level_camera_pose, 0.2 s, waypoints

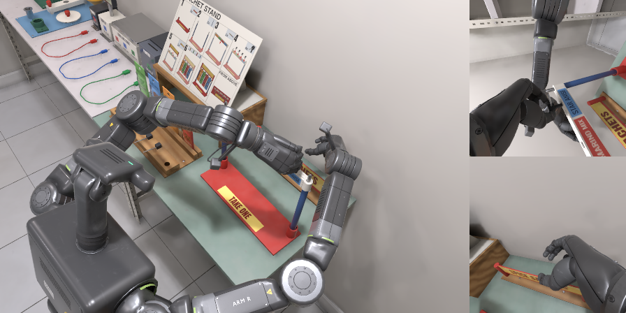R 286 800 749, -46 71 54, 76 1 65, 36, tips 15 21 124, 24 72 125, 7 72 125, -10 40 66, -22 39 59. L 186 682 591, 65 57 51, -60 -3 80, 4, tips 16 -34 125, 15 -60 126, 6 -45 63, -10 -43 56, -22 -42 50. Base. Camera 1003, 4 75 66, 100 -5 0
R571700437454571554576501565036t500500500i500500500m500500500r500500500l500500500 L547670398565557551440497580004t500500500i500500500m500500500r500500500l500500500 B500500500

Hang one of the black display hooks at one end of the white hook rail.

R572700437454571554576501565036i500499500 L547671398565557551440497580000t501492498i501510497r500501500l501501501
